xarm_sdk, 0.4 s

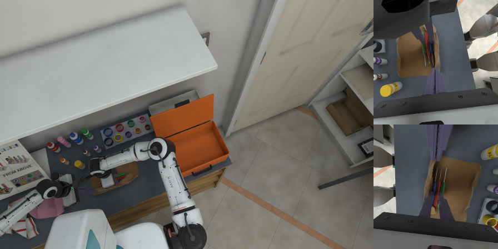R 432 15 40, 0 0 -100, 100 -2 0, 19. L 418 134 53, -1 -35 -94, -100 1 1, 2. Base. Camera 63 -234 1281, 38 -15 -91, -38 -93 -1
right.set_servo_cartesian([431.6, 15.1, 40.3, -179.8, 0.3, 89.1])
right.set_gripper_position(127)
left.set_servo_cartesian([417.8, 133.6, 53.1, 179.6, -20.3, -90.6])
left.set_gripper_position(13)
base.move(0.0, 0.0, 0.0)

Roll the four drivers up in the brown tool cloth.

right.set_servo_cartesian([428.4, 11.5, 61.7, -179.7, 0.3, 89.1])
right.set_gripper_position(234)
left.set_servo_cartesian([417.8, 133.7, 53.1, 179.6, -20.3, -90.5])
left.set_gripper_position(20)
base.move(-0.1, 0.0, 0.0)
